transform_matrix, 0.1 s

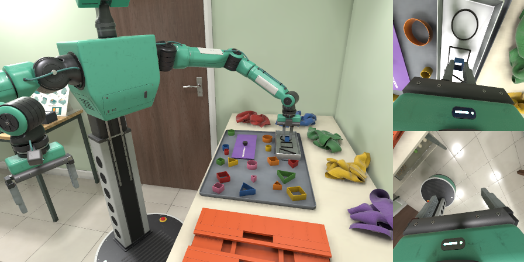R 382 -409 281, 0 0 -100, 0 -100 0, 110. L 511 677 60, 1 -1 -100, 89 46 0, 22. Base. Camera 1008 -503 640, -65 65 -39, 73 69 -7
right matrix: 1.000 0.000 -0.002 0.382 0.000 -1.000 0.000 -0.409 -0.002 0.000 -1.000 0.281; gripper: 0.110
left matrix: -0.457 0.890 0.006 0.511 0.890 0.457 -0.008 0.677 -0.010 0.002 -1.000 0.060; gripper: 0.022
base: 0.000 0.000 0.000

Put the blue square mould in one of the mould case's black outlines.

right matrix: 1.000 0.000 -0.001 0.382 0.000 -1.000 0.001 -0.409 -0.001 -0.001 -1.000 0.281
left matrix: -0.458 0.889 0.006 0.511 0.889 0.458 -0.007 0.678 -0.009 0.002 -1.000 0.042; gripper: 0.020
